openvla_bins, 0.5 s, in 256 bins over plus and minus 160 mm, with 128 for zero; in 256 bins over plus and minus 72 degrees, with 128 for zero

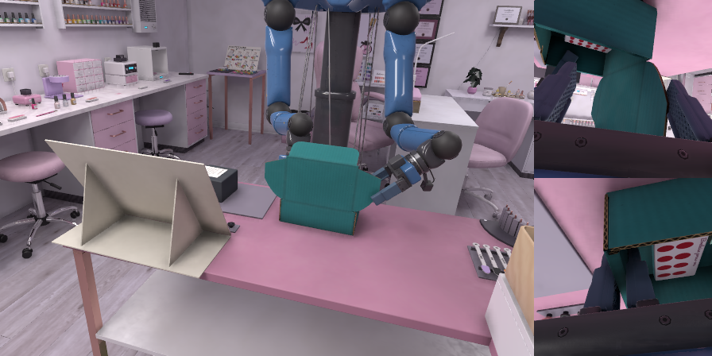R 71 55 1164, -15 99 6, 95 16 -28, 13. L 292 36 1029, -80 55 23, -1 38 -93, 94. Base. Camera 546, 4 -92 -39

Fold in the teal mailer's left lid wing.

127 128 128 128 128 128 1 93 115 157 128 128 129 255 128 128 128
